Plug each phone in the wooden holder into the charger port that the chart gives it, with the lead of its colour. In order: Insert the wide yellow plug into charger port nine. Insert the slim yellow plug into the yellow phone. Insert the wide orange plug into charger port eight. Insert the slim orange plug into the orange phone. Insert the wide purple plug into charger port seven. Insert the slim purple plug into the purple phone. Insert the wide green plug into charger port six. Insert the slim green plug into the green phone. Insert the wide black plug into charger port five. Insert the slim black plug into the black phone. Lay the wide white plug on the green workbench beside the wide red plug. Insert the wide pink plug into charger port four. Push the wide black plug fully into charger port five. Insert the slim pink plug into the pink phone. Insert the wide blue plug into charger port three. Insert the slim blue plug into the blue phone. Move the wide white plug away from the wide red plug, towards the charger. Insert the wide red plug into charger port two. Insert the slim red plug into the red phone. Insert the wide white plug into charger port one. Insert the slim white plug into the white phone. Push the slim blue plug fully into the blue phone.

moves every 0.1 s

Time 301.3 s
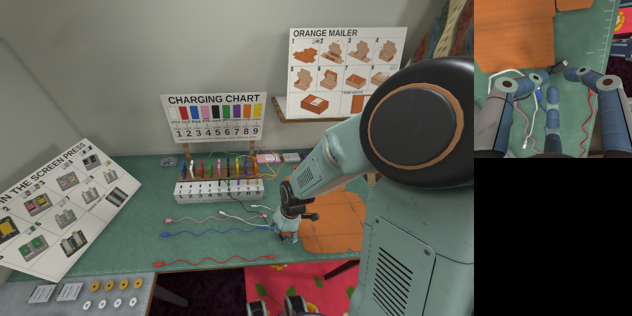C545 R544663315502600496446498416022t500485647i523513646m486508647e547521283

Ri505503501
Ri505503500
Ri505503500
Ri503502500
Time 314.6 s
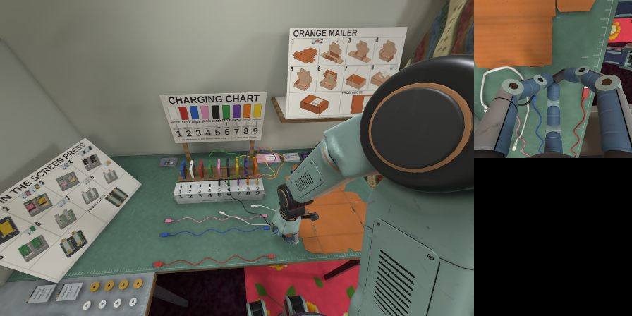C545 R544663313507600497448501415012t500491646i521512646m493505647e546520282

R494500498506528488500t500508496i491495496m511493493
R494500498507528488500t500509495i489494495m513492492
R494500498508530487500t500510495i488494495m514491491
R494500499511533487500i487493495
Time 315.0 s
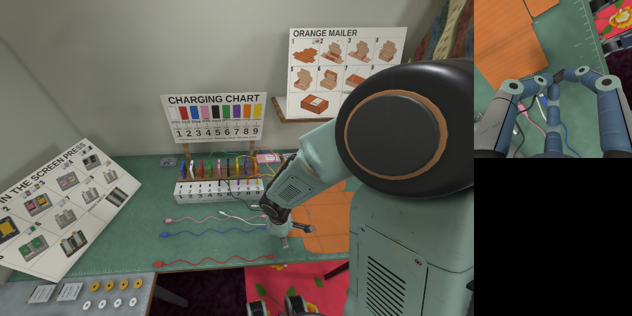C545 R542663313526597500419522445012t500491646i521512646m493505647e540521282

R493501498514536486500t500510495
R493501497517537485500m514491491
R493502497521539484500t500511495i487493494
R492503498524538485500
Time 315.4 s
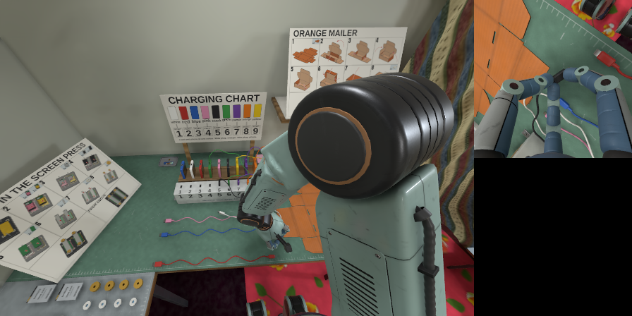C545 R540663312549587505413549504011t500492646i521512646m493505647e530526286

R493503497527537486500
R493503497529535487500
R493504498530533487500t500511494m515490490
R495504498528527489500
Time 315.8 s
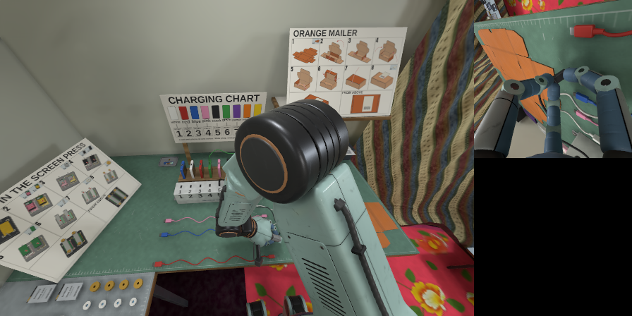C545 R538664311570571510442549565011t500492646i521512647m493506647e516535291

R496503498524520491500
R498502498515512495500
R499501499506505498500
Rt500508496i491494495m511492493
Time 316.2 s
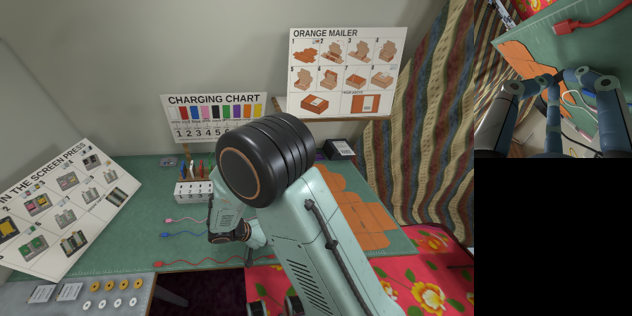C545 R537664311576564511456538581011t500492646i521512647m493506647e510541292

Rt500507496i491495496m511492494
hold
R500502500
R500505500
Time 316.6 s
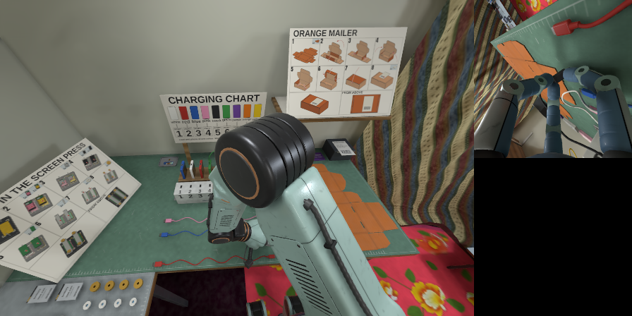C545 R537665311576564511456539581012t500492646i521512646m493505647e510541293

R500506500
R499505500
R497503499
R496503499t500510495i490495495m513492492
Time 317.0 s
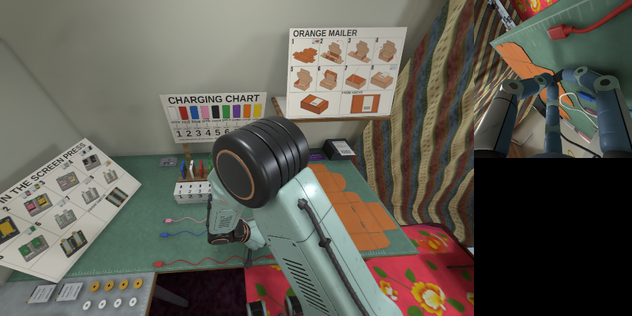C545 R536666311576564511456539581011t500491647i520511646m492504647e508542293

R495503499499500503500t500511495i489494495m515492491
R494503500499500506500t500512494i488493494m516492490
R497504500498500514500i494496497m517492490
R501505501496500523500t500513494
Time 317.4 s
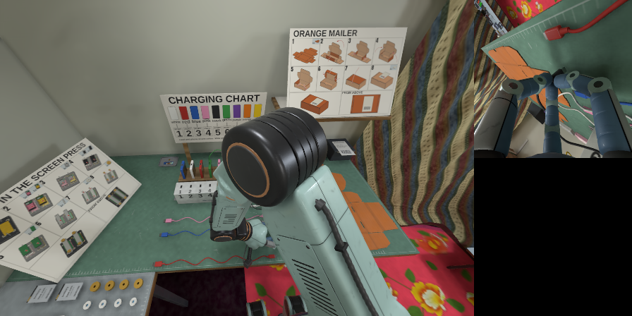C545 R535666311567574510451534580003t500490647i509505641m491503647e512538292

R504505501495500530500t500510496i504502502m513494493
R506506501495500534500t500508497i506504503m511496495
R503506501497500525500
R498506502499500512500
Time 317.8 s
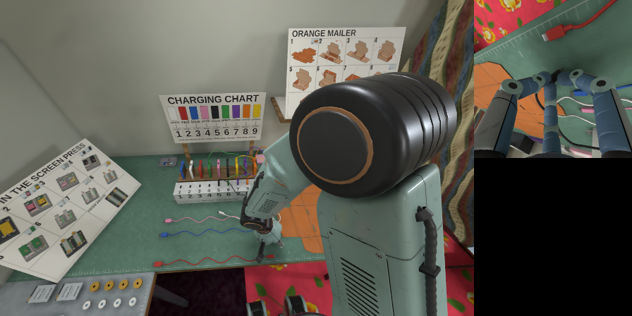C545 R536666311536593505441518579009t500488648i514508643m490501647e530526286

hold
hold
hold
R497504501
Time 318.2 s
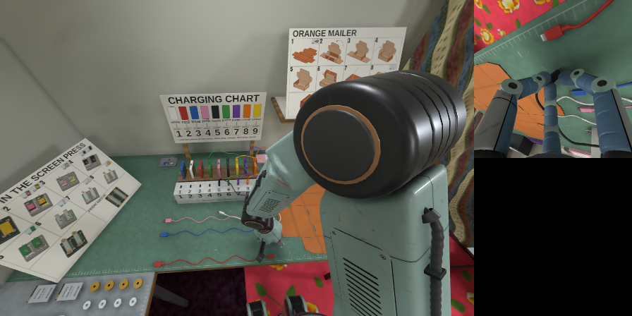C545 R536666311535593505441518579009t500488648i514509644m490501647e531525286

R497501501
R499498501500500500500
R501496500
R502497499t500508496i499499500
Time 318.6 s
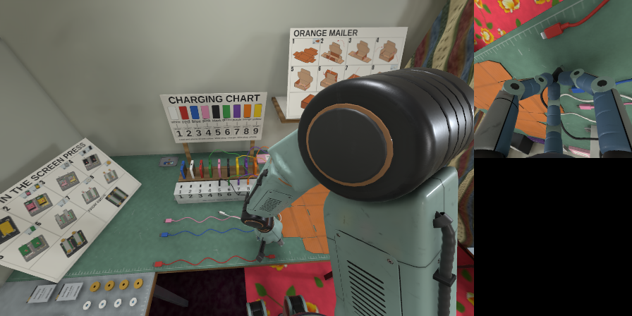C545 R536664310535593505441518579007t500491647i514509644m493506648e532524284

R501499499500501500500t500509496i498499500m511492494
R500500500i497498499m512491493
Rt500510495i496498498m513490492
Rt500511495i496497498m514489491
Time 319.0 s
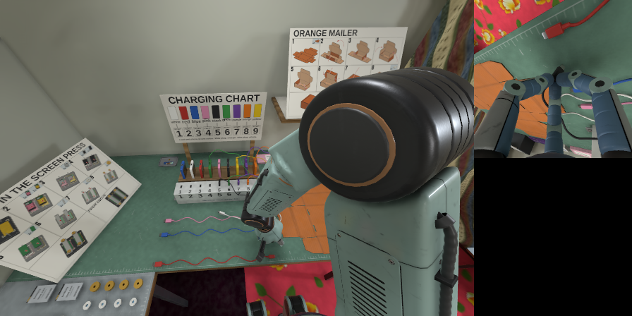C545 R536664310536593505442518579003t500492647i511507642m494507648e532524284

R500500500500500499500t500512494i496497498m515488490
R499500498501499492500
R498500497502498484500t500512494i497498499m515486490
R494500498504499480500
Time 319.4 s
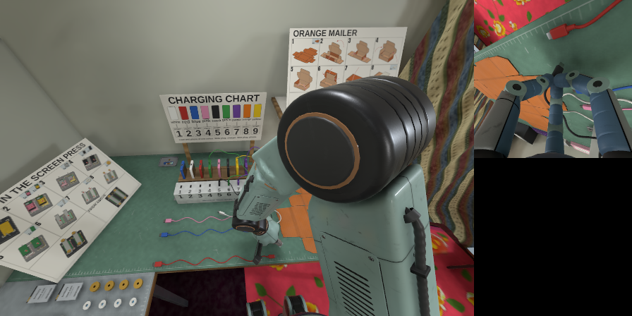C545 R536664310550587507444526579000t500495646i510504642m499507647e527526285

R491502498504500478500t500508496i502502501m508489494
R491503499503500480500i501503501m506492495
R493504499502500485500t500506497i500502501m507491495
R497506499502500491500t500508497i497501500m508490494
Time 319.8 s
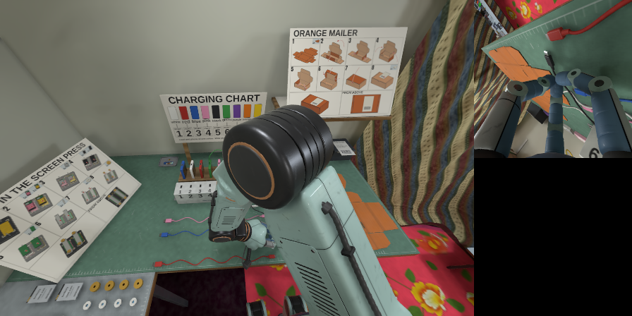C545 R534664309569571510452535580000t500496646i512505643m500506646e513537290

R499506500t500509496i496499499m508489493
R499505500t500510495i494498498m509488492
R499504500t500511494i493498497m510487491
R498503500499500502500t500509495i495499498m509488492
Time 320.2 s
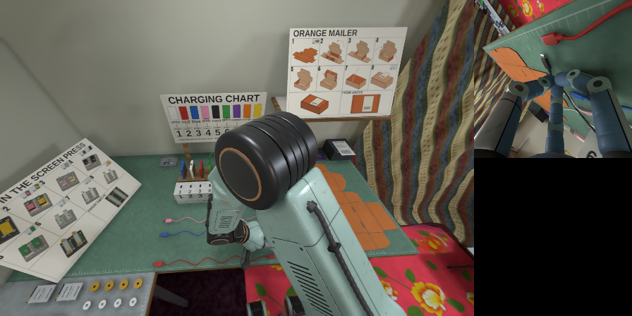C545 R533667309571569511452536580000t500496647i511505643m500507647e510540291

R498502500499500503500t500503498i503503502m501493497
R499500500500500503500t500502498m501494497
R500500500
hold
